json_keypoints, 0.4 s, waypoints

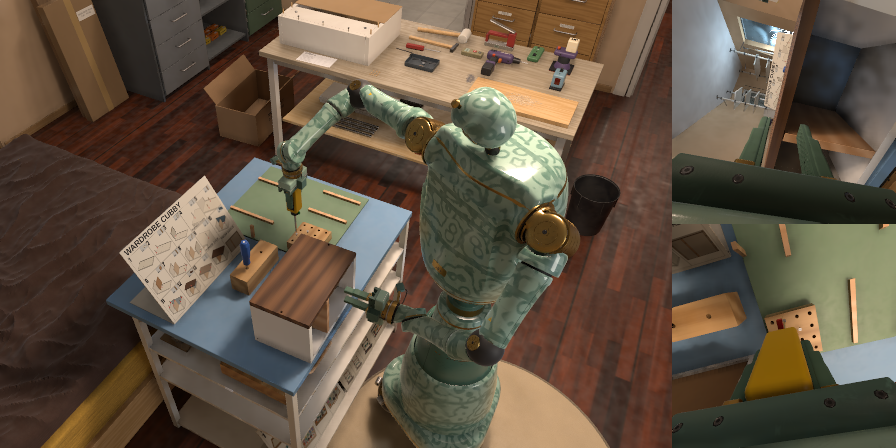R 320 -561 213, 0 -1 -100, -87 -49 0, 42. L 372 -128 183, 53 -85 0, -1 0 -100, 34. Base. Camera 1001 823 1562, -38 -62 -69, -85 52 0
{"right": {"points": [320.0, -560.1, 332.6, 347.1, -546.0, 212.5, 293.3, -576.5, 212.7]}, "left": {"points": [308.3, -26.5, 182.8, 372.0, -128.2, 155.9, 372.3, -128.0, 209.7]}, "base": [0.0, 0.0, 0.000]}

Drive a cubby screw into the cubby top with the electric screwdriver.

{"right": {"points": [319.3, -560.5, 323.1, 342.3, -549.0, 203.0, 297.0, -574.7, 203.2]}, "left": {"points": [308.2, -26.3, 182.9, 371.9, -128.0, 156.0, 372.2, -127.8, 209.9]}, "base": [0.1, 0.1, 0.000]}
